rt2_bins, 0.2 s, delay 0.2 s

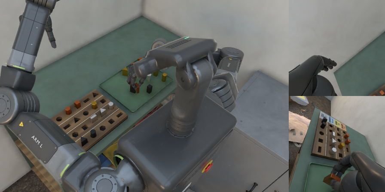R 410 -266 118, 0 0 -100, 36 93 0, 7, tips 15 37 123, 24 58 125, 6 58 125, -10 41 56, -22 42 51. L 565 49 455, 0 0 -100, -100 0 0, 96, tips 15 12 123, 21 -106 124, 4 -106 125, -13 -107 122, -28 -104 102. Base. Camera -172 323 992, 44 -49 -75, -69 -72 7

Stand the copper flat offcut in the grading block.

0 138 154 128 128 128 99 255 128 127 129 128 128 128 128 128 128 128 128 128 128 128 128 128 128 128 128 128 128 0 128 128 128 128 128 128 128 128 128 128 128 128 128 128 128 128 128 128
